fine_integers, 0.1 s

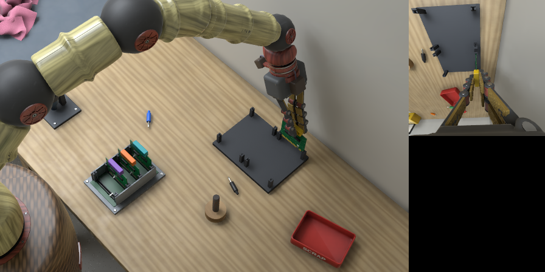R 749 232 108, 21 -29 -93, 82 57 0, 11. Camera 383 -668 1483, 9 55 -83, 99 -14 1
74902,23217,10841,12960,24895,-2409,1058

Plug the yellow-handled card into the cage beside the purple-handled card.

74396,23133,14325,12978,24900,-2404,0
